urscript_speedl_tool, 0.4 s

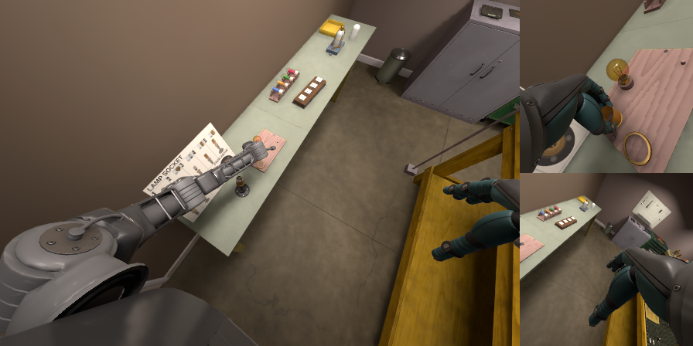R 300 281 49, 0 100 0, 57 0 82, 96, tips 15 -12 123, 21 106 124, 4 106 125, -13 107 122. L -44 843 508, 0 100 -1, 47 -1 -88, 29, tips 15 -21 125, 24 -65 126, 7 -66 126, -10 -40 65. Base. Camera 1747, 0 91 43, 100 0 0

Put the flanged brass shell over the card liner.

speedl(in_tool([0.000, 0.000, 0.000, 0.00, 0.00, 0.00]), a=5) # right
rq_move(0) # right
set_thumb([0.000, 0.000, 0.000]) # right
set_index([0.000, 0.000, 0.000]) # right
set_middle([0.000, 0.000, 0.000]) # right
set_ring([0.000, 0.000, 0.000]) # right
speedl(in_tool([-0.006, 0.007, -0.064, 0.00, 0.00, 0.02]), a=5) # left
rq_move(218) # left
set_thumb([0.000, 0.000, 0.000]) # left
set_index([0.000, 0.003, 0.000]) # left
set_middle([-0.002, 0.007, 0.000]) # left
set_ring([0.000, 0.000, -0.007]) # left
set_base([0.000, 0.000, 0.000])
